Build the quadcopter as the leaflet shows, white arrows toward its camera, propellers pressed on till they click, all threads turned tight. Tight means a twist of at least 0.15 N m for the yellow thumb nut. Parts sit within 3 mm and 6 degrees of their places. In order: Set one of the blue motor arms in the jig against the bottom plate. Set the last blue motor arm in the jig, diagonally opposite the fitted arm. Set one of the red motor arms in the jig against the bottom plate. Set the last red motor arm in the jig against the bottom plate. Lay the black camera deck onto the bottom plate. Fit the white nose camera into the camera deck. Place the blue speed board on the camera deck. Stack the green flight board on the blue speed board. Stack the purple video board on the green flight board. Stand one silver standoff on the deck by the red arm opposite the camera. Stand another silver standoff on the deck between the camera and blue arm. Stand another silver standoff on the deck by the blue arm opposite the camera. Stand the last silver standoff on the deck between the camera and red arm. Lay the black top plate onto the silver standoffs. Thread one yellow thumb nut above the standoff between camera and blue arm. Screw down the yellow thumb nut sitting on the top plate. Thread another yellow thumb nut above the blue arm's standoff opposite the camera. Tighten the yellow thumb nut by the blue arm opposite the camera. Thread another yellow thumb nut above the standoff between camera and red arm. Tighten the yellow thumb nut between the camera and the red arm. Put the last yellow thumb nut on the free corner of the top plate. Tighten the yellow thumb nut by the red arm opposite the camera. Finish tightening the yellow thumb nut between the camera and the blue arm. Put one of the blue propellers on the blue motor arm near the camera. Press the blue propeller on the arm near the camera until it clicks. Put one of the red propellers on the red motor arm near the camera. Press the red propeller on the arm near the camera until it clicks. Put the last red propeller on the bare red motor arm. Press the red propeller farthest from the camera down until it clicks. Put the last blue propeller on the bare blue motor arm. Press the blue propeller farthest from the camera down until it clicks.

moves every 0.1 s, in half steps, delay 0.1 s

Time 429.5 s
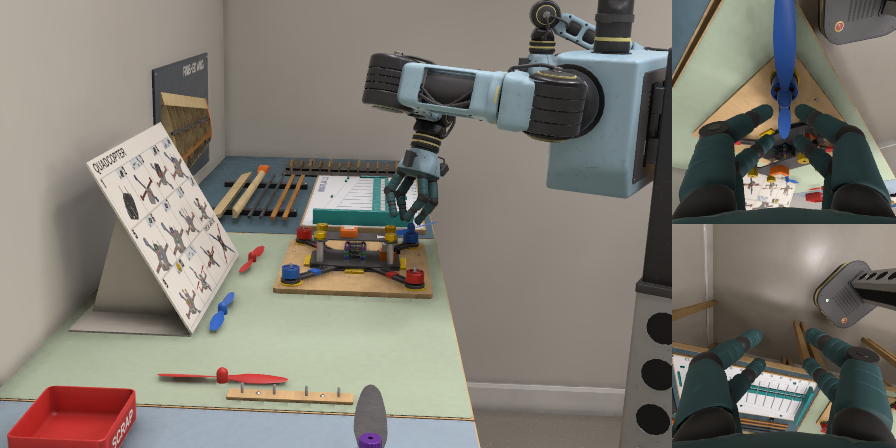C515 R616569758500600500521500402042t519471631i519529631m481529631r481471631e683546742 L535612674476594475572500431020t519518631i519481631m481482631r481518631e522541618

L500498497501498499500
Lt500495500m500504500r500495500
Lt500495500i500504500m500504500r500495500
Lt500495500i500504500m500504500r500495500
L502502496t499495500i500504500m500504500r500495500
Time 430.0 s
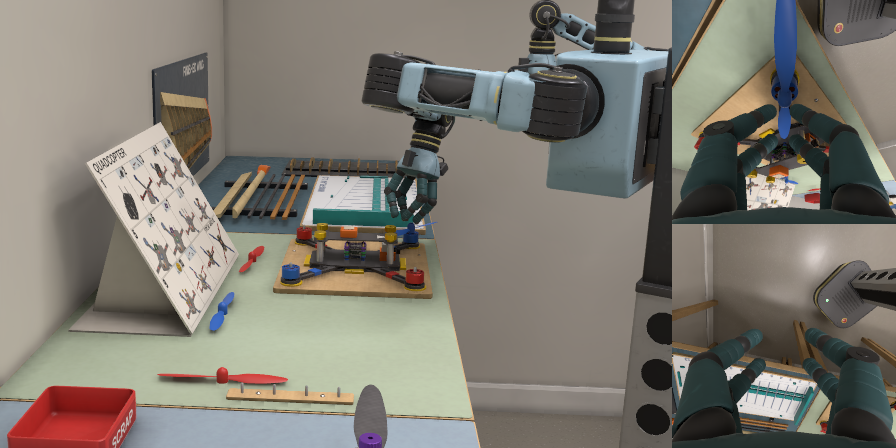C515 R616569758500600500521500402042t519471631i519529631m481529631r481471631e683546742 L534611674476594475573500432009t519512631i519486631m481487631r481512631e522541618

L502506496t499494500i500504500m500504500r500495500
L500510497t500495500i500504500m500504500r500495500
L500514497i500504500m500504500r500495500
L500516497t500499500i500504500m500504500
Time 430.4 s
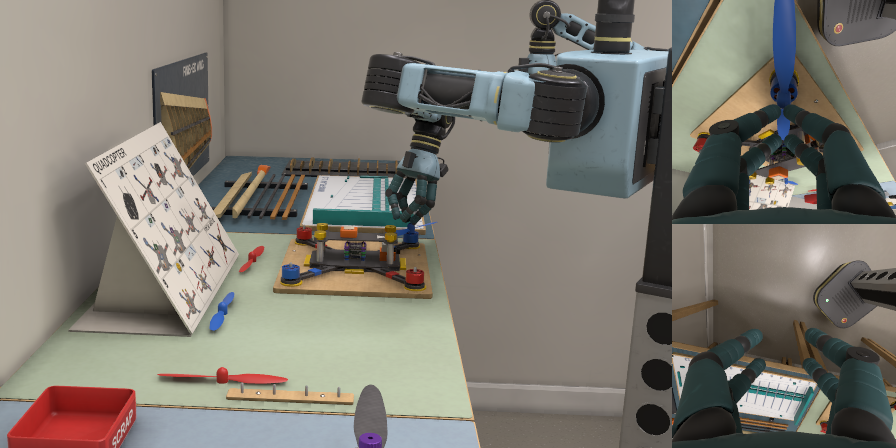C515 R616569758500600500521500402042t519471631i519529631m481529631r481471631e683546742 L535612674476594475573500432000t518506631i519490631m481491631r481507631e522541618

L500518497i500499500m500504500
L499520499t500494497i500508496m500508496r500491495
Lr500491495
Li500508497
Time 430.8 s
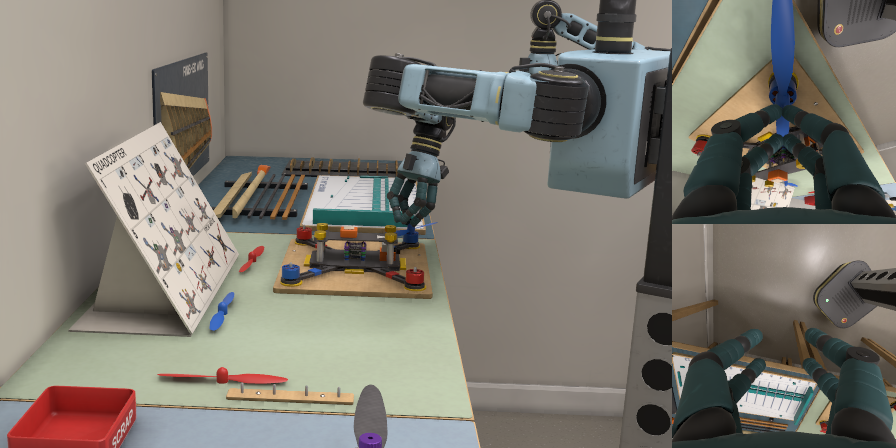C515 R616568758500600500521500402042t519471631i519529631m481529631r481471631e683546742 L535613674477594476573500432000t518505631i519491630m481493631r481505631e522542618

hold
hold
L499508499t501497499i500504499m500504499r500496499
L499500499t500499500i500499500m500500501r500501500
L499492499t500502500i500498500m500498500r500502500
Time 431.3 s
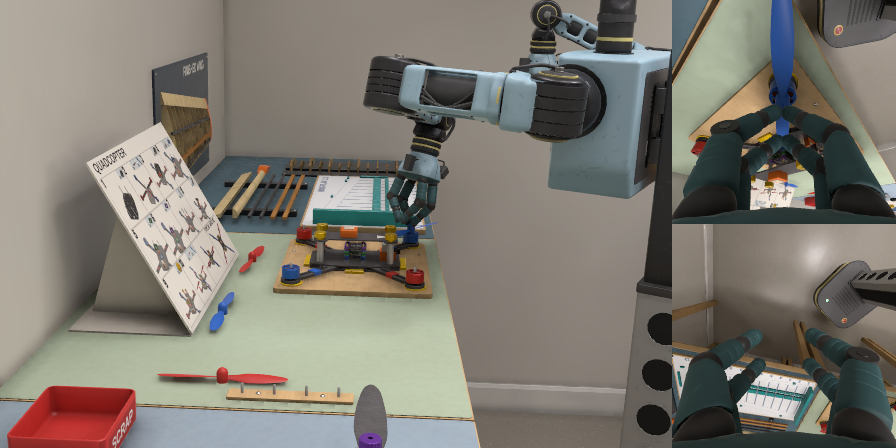C515 R616569758500600500521500402042t519471631i519529631m481529631r481471631e683546742 L535613674477594476573500431000t518506630i519491630m481492631r481505631e522542618

L499484499t500504500i500495500m500496500r500504500
L500480497t500512500i500489501m500490500r500512500
L500478497t501513500i500492501r500512500
L502484496t501509500
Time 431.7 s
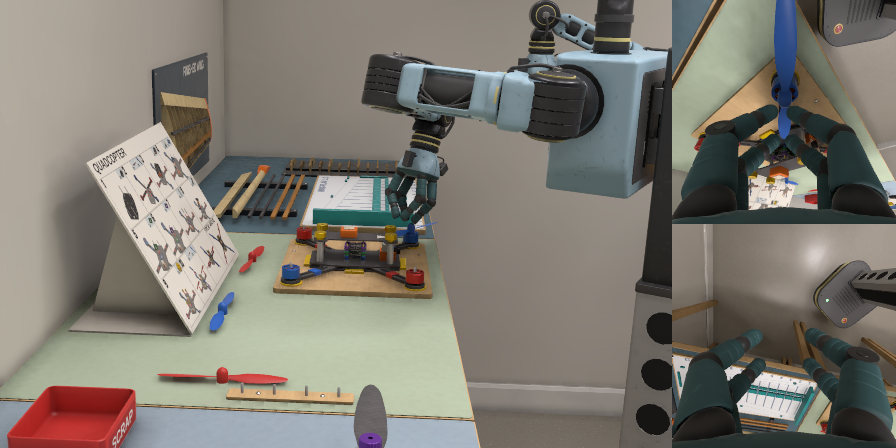C515 R616569758500600500521500402042t519471631i519529631m481529631r481471631e683546742 L535611674476594475573500431016t518515631i519483631m481485631r481514631e522541618

Lm500496500
hold
L500498497
hold
hold
